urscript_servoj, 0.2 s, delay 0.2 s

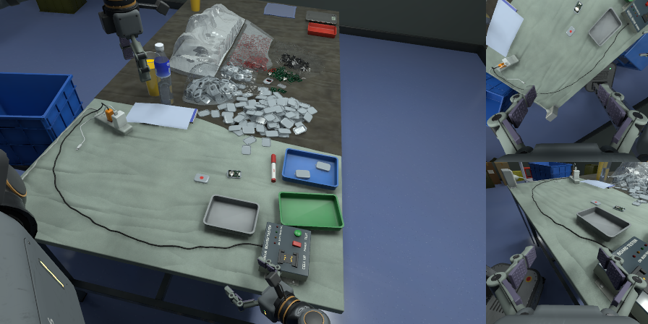R joints 15 -7 74 61 -97 85, 458 44 76, -16 91 -38, 98 18 0, 106. L joints 9 122 93 123 -95 2, 406 478 464, 4 -1 -100, -1 -100 1, 106. Torso joints 697. Camera 233 -213 865, 41 55 -73, 84 -55 6
servoj([0.2533, -0.1248, 1.2863, 1.0593, -1.6914, 1.4885]) # right
rq_move(0) # right
servoj([0.1494, 2.1270, 1.6274, 2.1425, -1.6523, 0.0361]) # left
rq_move(0) # left
set_torso([0.697])

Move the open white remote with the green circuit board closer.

servoj([0.2206, 1.8762, 1.5063, 1.9526, -1.5877, -0.1318]) # left
